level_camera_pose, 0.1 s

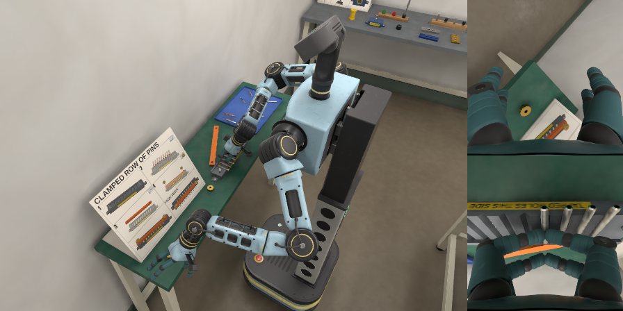R -31 1103 1069, -40 89 21, -46 0 -89, 0, tips 19 -7 110, 19 7 110, -19 5 109, -19 -6 109. L -199 1051 493, -46 84 -30, -78 -54 -31, 112, tips 19 66 131, 19 -66 131, -19 -66 131, -19 66 131. Base. Camera 1134, 0 72 70, 100 -1 0
R492776517460589521454500411000t500500500i500500500m500500500r500500500 L450763373454584470422446469112t500500500i500500500m500500500r500500500 B500500500

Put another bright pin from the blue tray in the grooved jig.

Rt500500499i500500499m500500499
